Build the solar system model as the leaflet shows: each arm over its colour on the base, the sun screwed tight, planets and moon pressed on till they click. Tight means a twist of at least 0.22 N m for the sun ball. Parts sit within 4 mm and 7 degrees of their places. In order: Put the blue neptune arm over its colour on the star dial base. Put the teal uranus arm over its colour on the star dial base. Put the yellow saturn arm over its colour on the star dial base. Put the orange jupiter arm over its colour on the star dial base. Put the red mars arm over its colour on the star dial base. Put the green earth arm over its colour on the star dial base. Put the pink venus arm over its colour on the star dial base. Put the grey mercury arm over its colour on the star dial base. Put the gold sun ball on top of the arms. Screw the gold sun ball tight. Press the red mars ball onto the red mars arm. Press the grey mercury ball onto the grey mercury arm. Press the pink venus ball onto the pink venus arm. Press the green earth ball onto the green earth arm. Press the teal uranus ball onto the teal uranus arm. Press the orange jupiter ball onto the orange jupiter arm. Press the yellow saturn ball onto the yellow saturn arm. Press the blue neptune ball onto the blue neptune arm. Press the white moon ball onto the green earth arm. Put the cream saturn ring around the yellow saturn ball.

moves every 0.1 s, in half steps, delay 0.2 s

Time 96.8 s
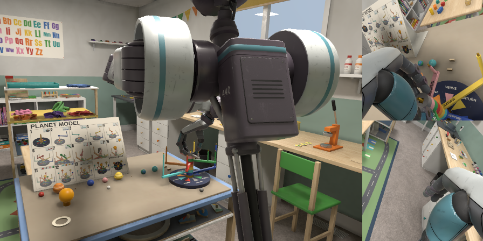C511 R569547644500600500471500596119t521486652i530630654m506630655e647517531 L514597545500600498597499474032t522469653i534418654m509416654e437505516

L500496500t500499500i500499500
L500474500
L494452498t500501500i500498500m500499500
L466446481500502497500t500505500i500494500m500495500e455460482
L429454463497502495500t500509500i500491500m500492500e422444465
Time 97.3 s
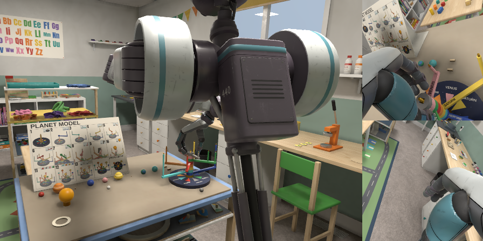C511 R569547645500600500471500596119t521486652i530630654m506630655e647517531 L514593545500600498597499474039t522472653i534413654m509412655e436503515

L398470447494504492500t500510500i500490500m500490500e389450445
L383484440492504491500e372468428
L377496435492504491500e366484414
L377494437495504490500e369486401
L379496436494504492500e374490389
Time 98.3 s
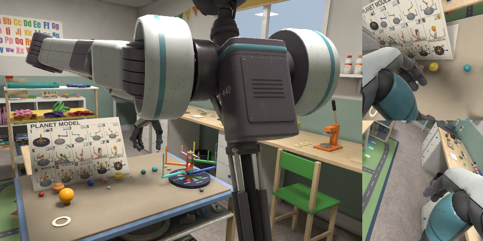C511 R569547644500600500471500596119t521486652i530630654m506630655e647517531 L457584515515598489593482468062t522483653i534401654m509401655e377491466

L380520437495504490500e429514324
L381526436495504490500e445524321
L382524438497504492500e460522322
L383532437495504490500e475528326
L383530440495502490500
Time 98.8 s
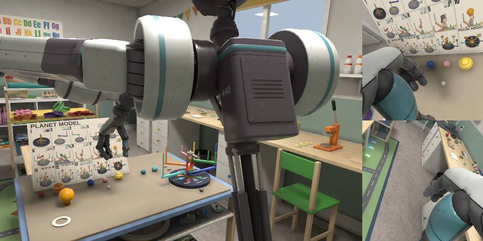C511 R569547644500600500471500596119t521486652i530630654m506630655e647517531 L426590498523596484590472466062t522483653i534401654m509401655e360496420

L383530440497502492500
L389538442497504492500
L398544447498504493500
L427546462498502496500
L460540479500500497500
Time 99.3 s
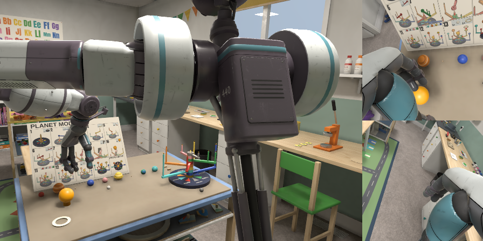C511 R569546644500600500471500596119t521486652i530630654m506630655e647517531 L399598484530593479586464464062t522483653i534401654m509401655e360504382

L484524494
hold
hold
L501500498
L501504498
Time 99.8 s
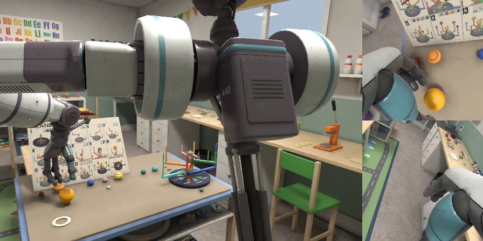C511 R569547645500600500471500596119t521486652i530630654m506630655e647517531 L391604479532592479585462464062t522483653i534401654m509401655e361505378

L500524503
L499546504
L499552504
L499546502
L500538500
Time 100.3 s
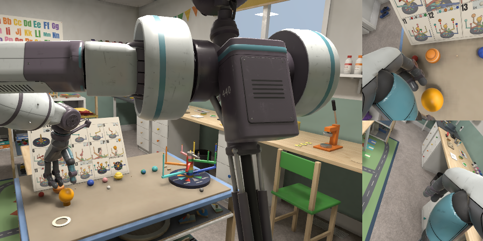C511 R569547644500600500471500596119t521486652i530630654m506630655e647517531 L391611479532592478585462464062t522483653i534401654m509401655e360505381

L500534497
L500520500
hold
hold
Lt500497500i500502500m500502500
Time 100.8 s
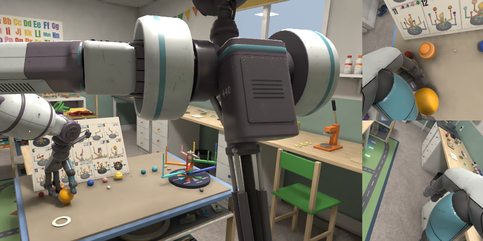C511 R569547644500600500471500596119t521486652i530630654m506630655e647517531 L391619480532592479585462464062t522483653i534401654m509401655e360506385

Lt500494500i500505500m500505500
Lm500505500
Lt500495500i500505500m500505500
Lt500496500i500505500m500505500
Li500505500m500505500
Lt500497500i500505500m500505500
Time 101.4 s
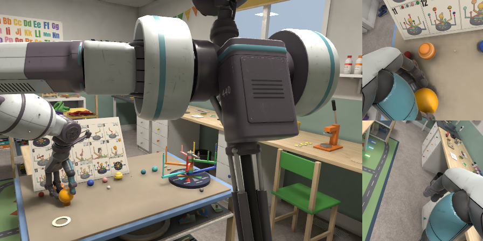C511 R569547644500600500471500596119t521486652i530630654m506630655e647517531 L391619480532592479585462464050t522477653i534407655m509407655e360506385

Lt500501500i500505500m500501500
Lt500497500i500501500m500501500
Lt500490498i499503499m500504498
Lt501483497i499505499m500507498
Lt501483497i499507499m500508498
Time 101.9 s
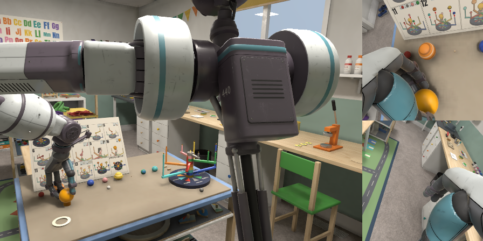C511 R569547644500600500471500596119t521486652i530630654m506630655e647517531 L391619480532592479585462464044t522475653i534411655m509410654e360506385

Lt501484497i499509499m500509498
Lt501484497i499509498
hold
hold
L502480501
L511458509
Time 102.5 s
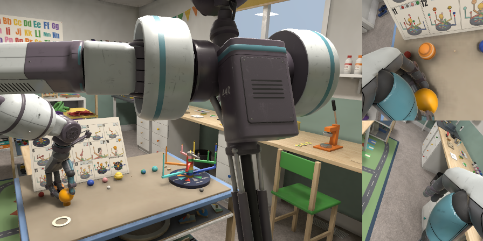C511 R569547644500600500471500596119t521486652i530630654m506630655e647517531 L391619480532592479585463464043t522474653i534412654m509411655e360506385

L538450535
L567454563499498502500
L586456581e490482620
L591458588
L593458588
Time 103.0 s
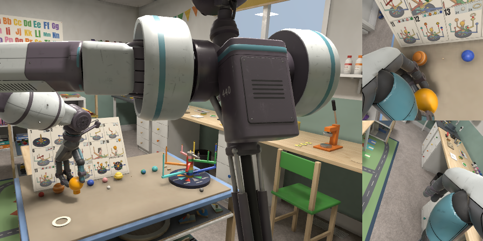C511 R569546644500600500471500596119t521486652i530630654m506630655e647517531 L404608491531593479586463465043t522474653i534412654m509411655e359504398

L596460585
L595458583500498500500e521482636
L595458583e529476635
L601458579e536476631
L606460570e542480623
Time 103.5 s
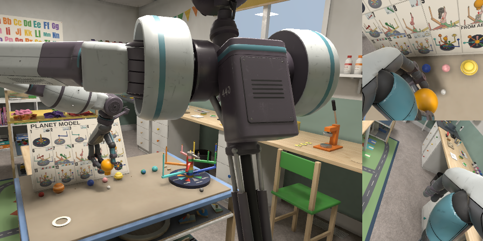C511 R569546644500600500471500596119t521486652i530630654m506630655e646517531 L428597513531593480586463466043t522474653i534412654m509411655e362499433

L611458561500498500500e549480621
L616458552e556480616
L620462542e561484610
L621460537e566482604
L623466531e570484602
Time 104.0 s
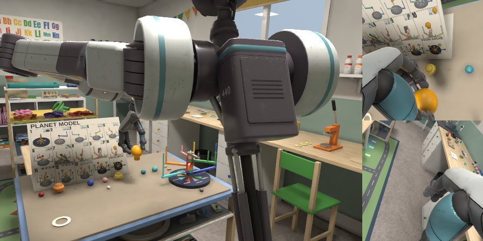C511 R569546645500600500471500596119t521486652i530630654m506630655e646516531 L458586529532593480587463467043t522474653i534412654m509411655e376494465

L624464530500498500500e580484600
L623460531e585482594
L625462533e592482589
L623476529e592494584
L616482528500498497500e592494574
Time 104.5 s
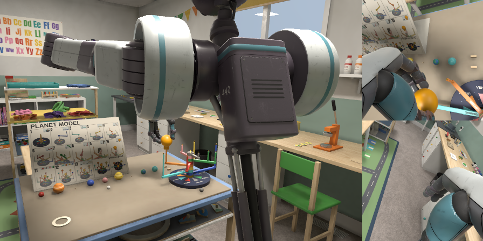C511 R569547644500600500471500596119t521486652i530630654m506630655e646516531 L490577537532593480587463468043t522474653i534412654m509411655e397489491

L582500520e569504551
L549514513
L520518504
hold
hold
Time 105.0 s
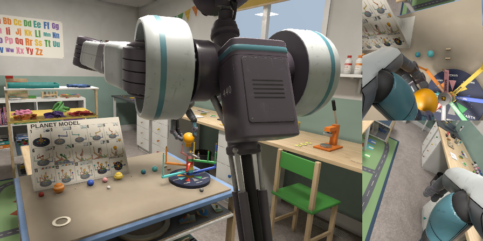C511 R569547645500600500471500596119t521486652i530630654m506630655e647517531 L510577542533592480587462469043t522474653i534412654m509411655e413490503

hold
L505504510
L512510520
L513514522
L510516516502500501500
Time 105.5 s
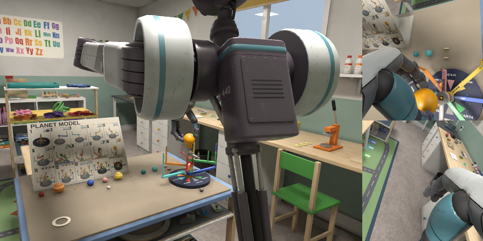C511 R569547644500600500471500596119t521486652i530630654m506630655e647517531 L511578544533592480587462469043t522474653i534412654m509411655e414491504

L505516510
L503514503
L500514500
L498514499
hold
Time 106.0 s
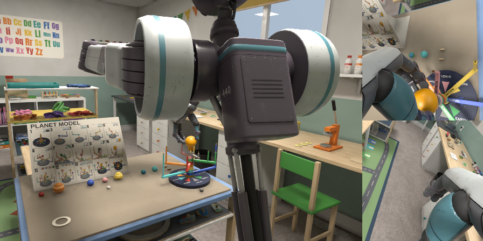C511 R569547644500600500471500596119t521486652i530630654m506630655e647517531 L512582546532593481587463468043t522474653i534412654m509411655e417494506

hold
hold
hold
hold
hold
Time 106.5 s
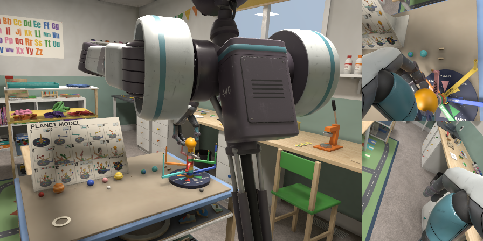C511 R569547644500600500471500596119t521486652i530630654m506630655e647517531 L512583546533593481587463468043t522474653i534412654m509411655e417494506

L499498502
hold
hold
hold
L502502504500546500500e497488497
L506504508498594499500
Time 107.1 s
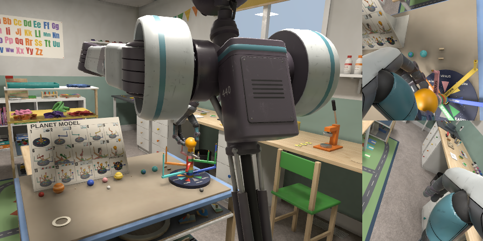C511 R569547644500600500471500596119t521486652i530630654m506630655e647517531 L512583546533593481587463468043t522474653i534412654m509411655e416494505

L509504508500616500500e487484491
L509504505500616500500e487486491
L510500503501616498500e483488489
L510502501500616497500e482494487
L510502498500612497500e483498489
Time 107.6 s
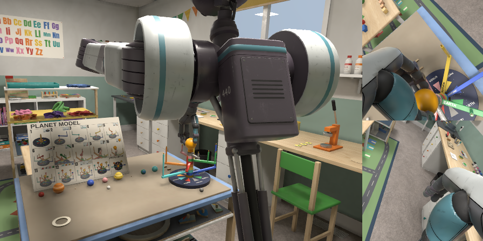C511 R569547644500600500471500596119t521486652i530630654m506630655e647517531 L514583547502593462525463411043t523475653i534412654m509412655e414491504

L508502497500608497500e485502490
L505502494498606499500e487500491
L504502493498604499500e492488494
L502502491497600497500e495492496
L501502490497598497500e493506496
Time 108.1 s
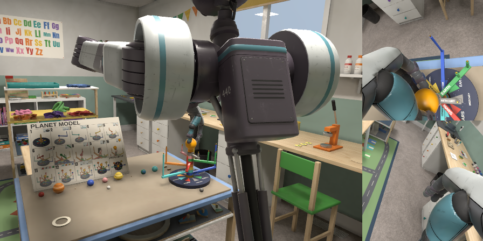C511 R569547644500600500471500596119t521486652i530630654m506630655e647517531 L515583546472592475446463424043t524475653i534412654m509412655e412489502

L498502490498598499500e494514498
L495502490498598499500e496518499
L495502490497596500500e500522503
L492502491497598500500t497484497e502524504
L491502492497600500500e508522506
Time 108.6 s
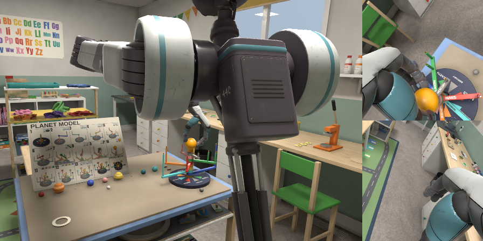C511 R569547644500600500471500596119t521486652i530630654m506630655e647517531 L515583545463593509407463502042t524474653i534411654m509411655e411492502

L490502494499602502500e513520509
L488502495499604502500e515518510
L487502497499606502500e517514511
L487502500499610502500e518508513
L486502501500614503500e522502514
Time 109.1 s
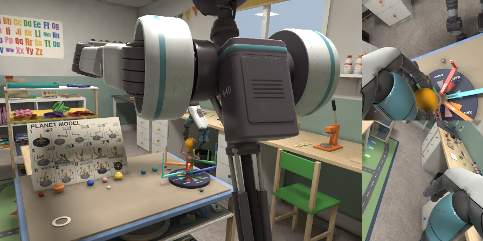C511 R569547644500600500471500596119t521486652i530630654m506630655e646517531 L514584544486592535446463575042t521473653i534411654m509410655e412497503

L486502504500616503500t501485497m500511497e522498514
L488502505500604503500e521494513
L493500505500562503500
hold
hold
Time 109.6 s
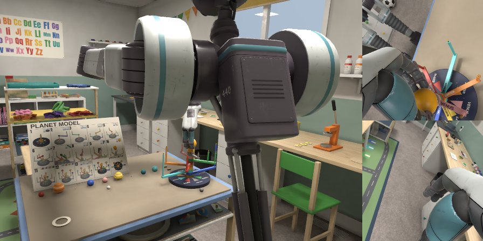C511 R569547644500600500471500596119t521486652i530630654m506630655e646517531 L512584544518592534524462589042t520473653i534411654m509410655e416497505

hold
L499502502t502490498i499505499m500507498
Lt500498500i500501500m500502500
Lt500501500i500499500m500499500
hold
Li500499500m500499500
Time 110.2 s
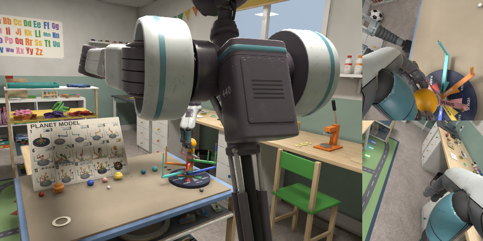C511 R569547644500600500471500596119t521486652i530630654m506630655e647517531 L512584544517592534526462589046t520475653i534409654m509408655e416497506

Lt500501500i500499500m500499500
Lt500504500i500496500m500496500
Lt501507500i500493500m500494500
Lt501505500m501494499
Li500497500m500498499
L501498498500486500500
L505498497500444500500m500501500
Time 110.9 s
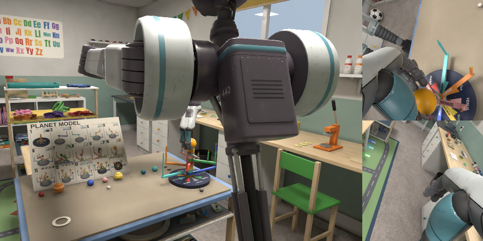C511 R569547644500600500471500596119t521486652i530630654m506630655e646517531 L512584544517592534525462589058t521481653i534403654m509402654e416497506

L510498498500404500500e490502494
L511500499500388500500e488496492
L513498500500386500500e487492491
L512500502500388500500e485492490
L512500505501392498500e483488489
